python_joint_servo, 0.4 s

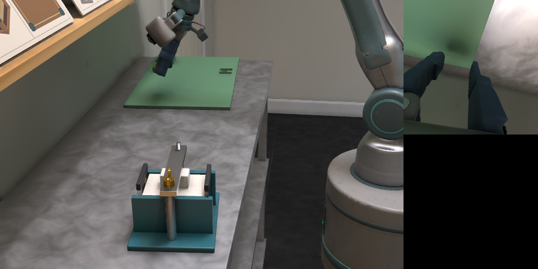R joints 0 18 96 12 45 -24, 643 31 109, 36 14 -92, -30 95 3, 53. Torso joints 16. Base. Camera -118 1296 574, 41 -81 -41, -90 -44 -2
arm.servo_j([0.007, 0.315, 1.674, 0.203, 0.791, -0.424])
arm.gripper.move(0.053)
torso.move(0.016)
base.move(0.000, 0.000, 0.000)

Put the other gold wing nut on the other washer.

arm.servo_j([0.188, 0.458, 1.524, 0.340, 0.774, -0.711])
